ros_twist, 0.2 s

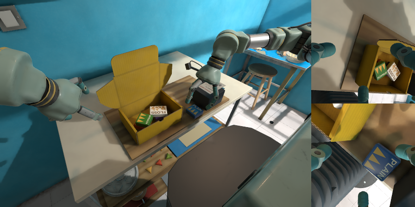R 407 -180 93, -2 47 -88, 5 -88 -47, 98, tips 0 -57 147, 49 29 147, -49 28 147. L 492 220 208, 47 -33 -82, 67 -47 57, 86, tips 0 51 147, 44 -25 147, -44 -25 147. Base. Camera 110 213 503, 62 -40 -67, -56 -83 -3

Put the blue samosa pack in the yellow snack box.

right_twist: {linear: {x: 0.001, y: 0.005, z: -0.031}, angular: {x: 0.00, y: 0.00, z: 0.00}}
right_gripper: {position: 0.092}
right_thumb: {thumb_x: 0.000, thumb_y: 0.026, thumb_z: 0.000}
right_index: {index_x: -0.013, index_y: -0.009, index_z: 0.002}
right_middle: {middle_x: 0.016, middle_y: -0.012, middle_z: 0.002}
left_twist: {linear: {x: 0.000, y: 0.000, z: 0.000}, angular: {x: 0.00, y: 0.00, z: 0.00}}
left_gripper: {position: 0.086}
left_thumb: {thumb_x: 0.000, thumb_y: 0.000, thumb_z: 0.000}
left_index: {index_x: 0.000, index_y: 0.000, index_z: 0.000}
left_middle: {middle_x: 0.000, middle_y: 0.000, middle_z: 0.000}
cmd_vel: {linear: {x: 0.000, y: 0.000}, angular: {z: 0.00}}
